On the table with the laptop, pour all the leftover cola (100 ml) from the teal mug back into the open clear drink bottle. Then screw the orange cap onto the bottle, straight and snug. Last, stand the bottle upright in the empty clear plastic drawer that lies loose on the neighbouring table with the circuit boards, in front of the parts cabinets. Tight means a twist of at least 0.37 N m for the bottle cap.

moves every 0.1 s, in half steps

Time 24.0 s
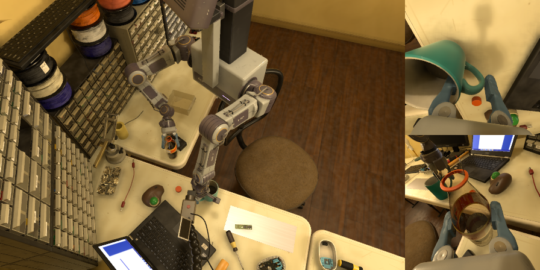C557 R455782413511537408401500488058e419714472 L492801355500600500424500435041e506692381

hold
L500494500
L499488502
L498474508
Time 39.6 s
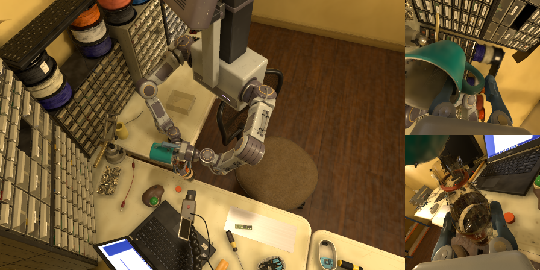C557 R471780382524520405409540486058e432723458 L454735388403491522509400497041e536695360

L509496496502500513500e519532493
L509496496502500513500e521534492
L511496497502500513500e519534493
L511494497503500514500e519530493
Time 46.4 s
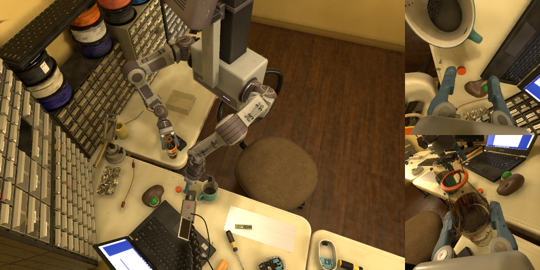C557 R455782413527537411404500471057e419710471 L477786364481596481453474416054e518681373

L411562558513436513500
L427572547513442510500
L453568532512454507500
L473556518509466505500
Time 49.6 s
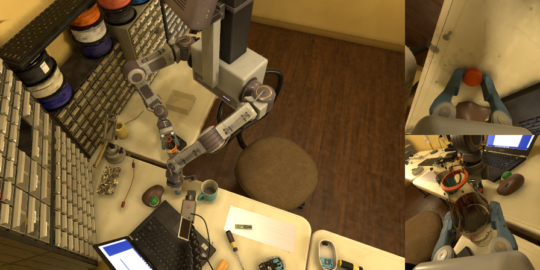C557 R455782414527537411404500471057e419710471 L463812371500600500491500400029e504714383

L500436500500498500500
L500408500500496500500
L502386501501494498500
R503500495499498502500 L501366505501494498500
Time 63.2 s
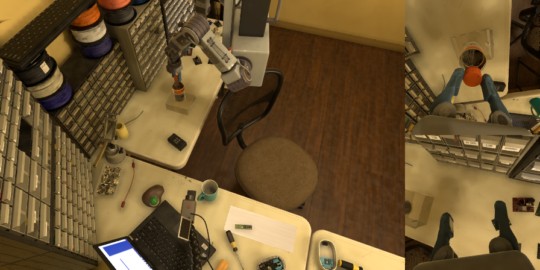C557 R469764579446584493487500599072e502658576 L461757505500600500566500425029e491658473

L499564498
L500562500
L500554500
L500542500e475532503
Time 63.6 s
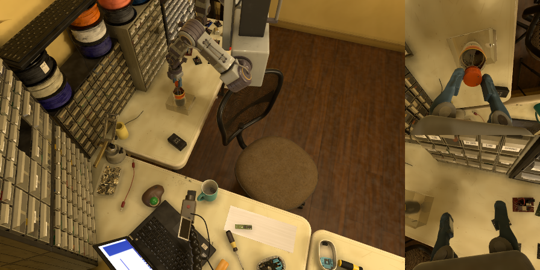C557 R469764579446584493487500599072e502658576 L461768505500600500566500425029e487664476

L500532500e477526496
L498522501e480522493
L500516500
L500510500500500500527
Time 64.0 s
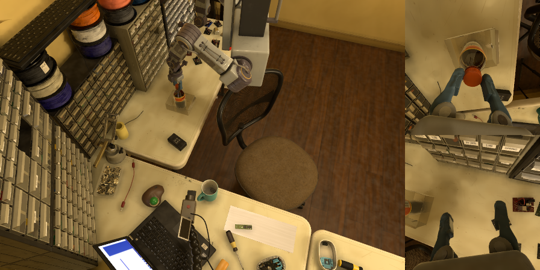C557 R468764579446584493487500599072e502658576 L461772505500600500566500425029e484668475

L500506500
hold
hold
hold
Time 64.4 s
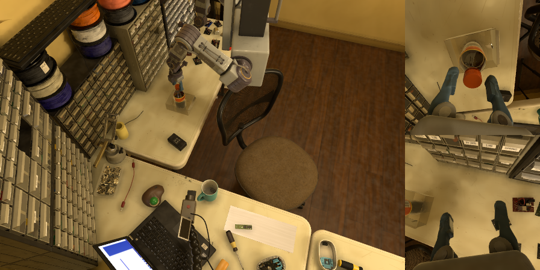C557 R468764579446584493487500599072e502658576 L461773505500600500566500425051e483669475

hold
hold
hold
hold
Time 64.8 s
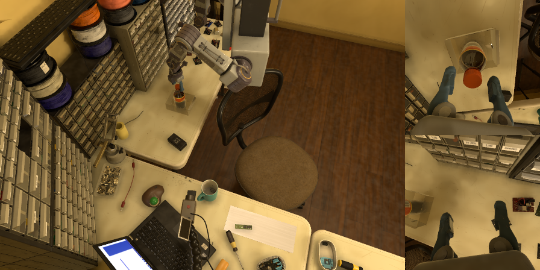C557 R468764579446584493487500599072e502658576 L461773505500600500566500425056e483669475

hold
L500492500
L500484500
L501470497501500502500
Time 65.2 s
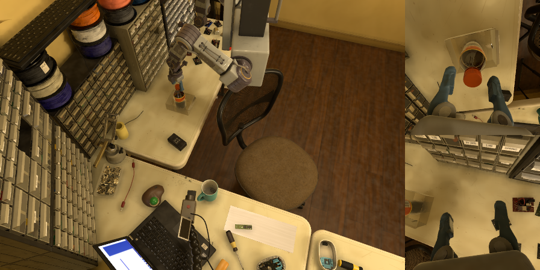C557 R468764579446584493487500599072e502658576 L461772505500600500566500425056e484668475

L502458493500500504500
L501446487502500510500
L501440476503500518500
L501440463505500528500
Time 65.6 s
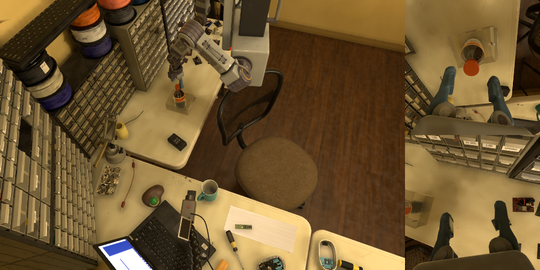C557 R468764579446584493487500599072e502658576 L461765503495600501566504425056e487661472

L503442452504500537500
L504446449504500539500
L505452451504500537500
L503464463503500529500
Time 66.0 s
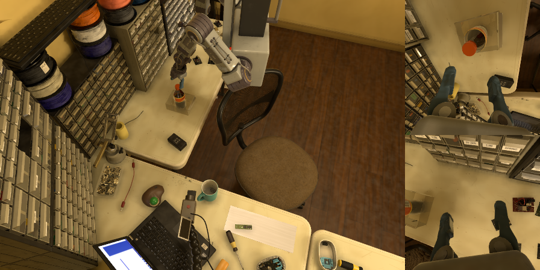C557 R468764579446584493487500599072e502658576 L461756496475597504564520426056e496651467

L502476473502500521500
L501486485501500513500
hold
hold
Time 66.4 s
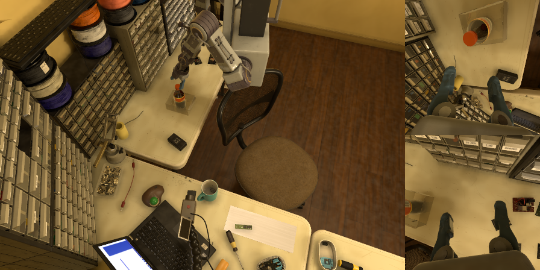C557 R468764579446584493487500599072e502658576 L462752492466594505562526426056e500648466

hold
hold
hold
hold
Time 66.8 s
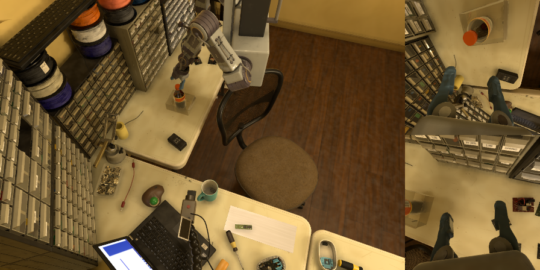C557 R468764579446584493487500599072e502658576 L462752492466594505562526426056e500648466

hold
hold
hold
hold
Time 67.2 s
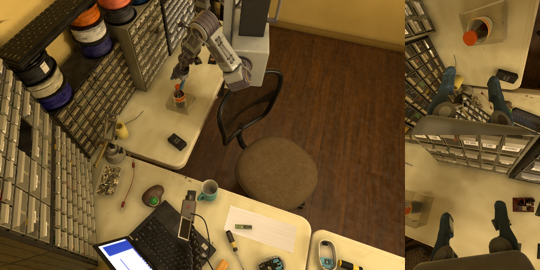C557 R468764579446584493487500599072e502658576 L462752492466594505562526426056e500648466

hold
hold
hold
hold
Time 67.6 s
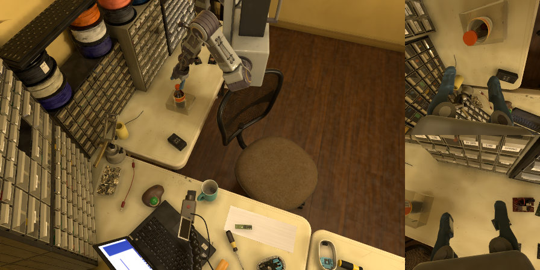C557 R468764579446584493487500599072e502658576 L462752492466594505562526426056e500648466

hold
hold
hold
hold
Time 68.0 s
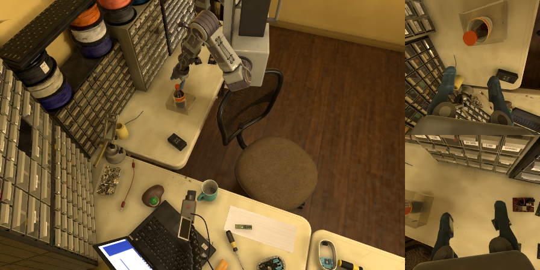C557 R468764579446584493487500599072e502658576 L462752492466594505562526426056e500648466

done
